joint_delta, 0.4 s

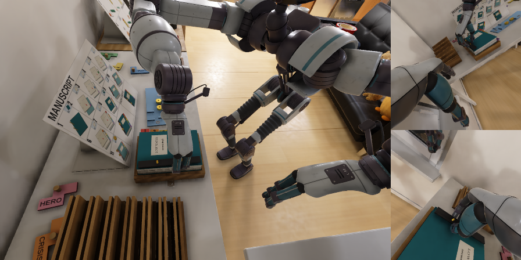R joints 135 18 -97 103 -97 50 -160, 677 214 95, 5 -3 -100, 36 93 -1, 17, tips 21 40 153, 29 77 154, 6 77 155. L joints 96 117 -56 132 107 -49 -5, 475 479 157, 0 0 -100, -92 39 0, 119, tips 22 14 152, 30 -130 154, 6 -130 154. Torso joints 280. Base. Camera 820 481 614, -37 -52 -77, -86 50 8

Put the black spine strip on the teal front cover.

R501500501500501501500502t500499500i500501500m500501500 B500500500
